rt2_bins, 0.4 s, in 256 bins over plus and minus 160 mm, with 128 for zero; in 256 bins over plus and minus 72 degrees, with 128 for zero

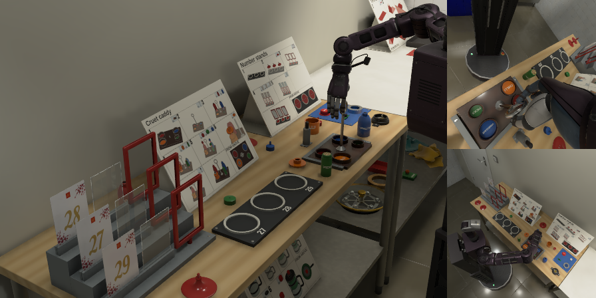R 518 -110 175, 22 -30 -93, -54 75 -37, 39, tips 12 22 104, 18 57 105, 3 89 105, -11 90 102, -24 87 86. Base. Camera -824 1287 926, 75 -51 -43, -57 -82 -2

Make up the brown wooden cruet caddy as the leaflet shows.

0 129 126 128 127 128 38 130 128 128 128 128 128 128 128 128 128 128 128 128 128 128 128 128 128 128
